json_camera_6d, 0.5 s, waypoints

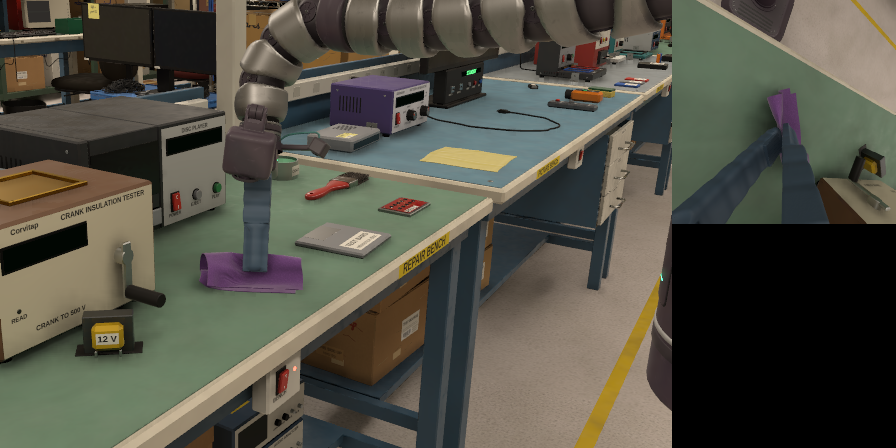R -120 59 1181, -3 100 -8, 4 -8 -100, 2. Camera 450, 4 -95 -31
{"arm": {"position": [-0.120, 0.059, 1.181], "rotation": [0.999, 0.031, 0.034, 0.036, -0.077, -0.996], "gripper": 0.002}}

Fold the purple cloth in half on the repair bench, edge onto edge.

{"arm": {"position": [-0.119, 0.062, 1.181], "rotation": [0.999, 0.032, 0.033, 0.035, -0.081, -0.996], "gripper": 0.000}}
